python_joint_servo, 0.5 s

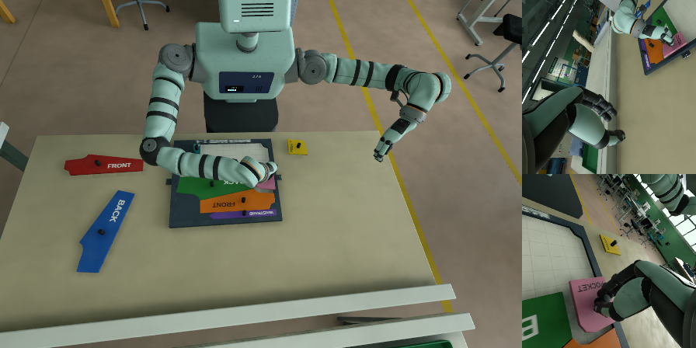R joints 85 32 -60 92 -98 85 103, 437 59 864, -2 4 -100, -55 84 4, 7, tips 13 24 104, 20 43 105, 6 44 105. L joints 41 91 11 104 -101 95 122, 493 368 1084, 28 9 -96, -56 83 -9, 24, tips 13 -21 104, 20 -58 106, 6 -58 105. Torso joints 155. Base. Camera 852 -103 1692, -46 15 -88, 12 99 11
right.servo_j([1.485, 0.564, -1.054, 1.614, -1.715, 1.491, 1.803])
right.gripper.move(0.007)
right.move_thumb(0.013, 0.024, 0.104)
right.move_index(0.020, 0.043, 0.105)
right.move_middle(0.006, 0.044, 0.105)
left.servo_j([0.713, 1.585, 0.185, 1.818, -1.769, 1.658, 2.121])
left.gripper.move(0.024)
left.move_thumb(0.013, -0.021, 0.104)
left.move_index(0.020, -0.058, 0.106)
left.move_middle(0.006, -0.058, 0.105)
torso.move(0.155)
base.move(0.000, 0.000, 0.000)

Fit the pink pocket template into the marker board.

right.servo_j([1.421, 0.579, -1.029, 1.628, -1.695, 1.443, 1.740])
right.gripper.move(0.000)
right.move_thumb(0.014, 0.034, 0.102)
right.move_index(0.019, 0.037, 0.102)
right.move_middle(0.005, 0.040, 0.104)
left.servo_j([0.714, 1.586, 0.184, 1.818, -1.769, 1.658, 2.121])
left.move_index(0.020, -0.058, 0.105)
